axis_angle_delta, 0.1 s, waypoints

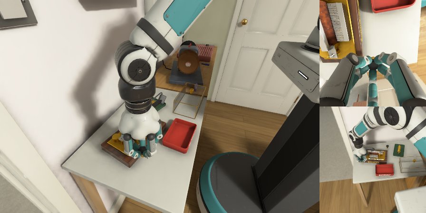R 563 349 92, 0 0 -100, -29 96 0, 19, tips 0 -16 147, 17 -5 146, 11 15 146, -10 14 147, -15 -5 146. Camera 447 606 443, 20 -78 -59, -96 -27 2

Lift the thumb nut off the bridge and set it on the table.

position: -1.7 1.0 -0.7; rotation: 0.00 0.00 -1.00 21.6; gripper: 0.4; thumb: 0.0 0.9 -0.5; index: -1.2 0.4 -0.7; middle: -0.8 -1.0 -0.6; ring: 0.8 -1.1 -0.7; little: 1.2 0.3 -0.7
